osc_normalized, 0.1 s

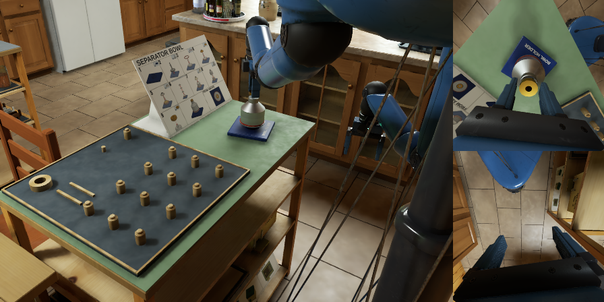R 360 -302 879, -2 1 -100, 75 66 -1, 94. L 664 -34 1041, 0 -1 -100, -94 33 0, 46. Base. Camera -429 647 1579, 75 -40 -53, -45 -89 2

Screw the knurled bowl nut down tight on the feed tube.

[0.000, 0.000, 0.000, 0.000, 0.000, 0.000, -1.00, 0.000, 0.000, 0.000, 0.000, 0.000, 0.157, 0.02, 0.000, 0.000, 0.000]
